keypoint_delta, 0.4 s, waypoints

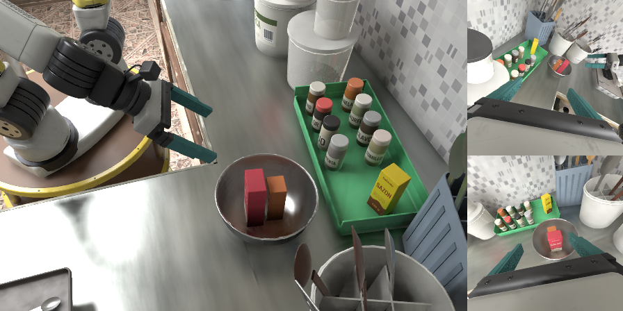R -59 565 519, 75 66 7, 10 0 -99, 110. L 38 480 966, 25 61 -76, -87 -21 -45, 110. Camera 846, -1 77 63, 100 1 0

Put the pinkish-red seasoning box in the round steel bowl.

R499498501499500500500500500 L500500500501501500501500500
